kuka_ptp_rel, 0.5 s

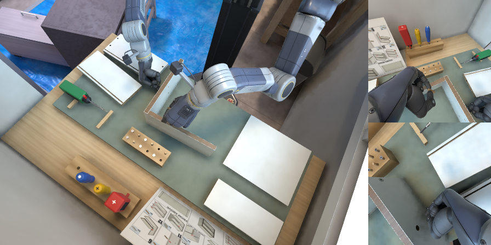R joints 97 48 -117 109 59 -62 103, 370 -166 73, 9 86 -50, 28 -50 -82, 0, tips 21 44 80, 18 47 124, 6 44 74, -10 40 66, -22 39 60. L joints -2 45 -36 83 34 -88 47, 498 -73 201, -35 -40 -84, -94 18 31, 0, tips 17 -35 106, 19 -54 108, 6 -44 65, -10 -41 58, -22 -42 52. Torso joints 681. Base. Camera 762 39 840, -35 -7 -93, -38 92 7

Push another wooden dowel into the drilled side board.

R: PTP_REL {A1 -0.04, A2 0.00, A3 0.05, A4 -0.01, A5 0.02, A6 -0.03, A7 0.01}
L: PTP_REL {A1 1.69, A2 -12.02, A3 1.40, A4 16.95, A5 -1.88, A6 -7.58, A7 21.26}
L: GRIP(0.5)
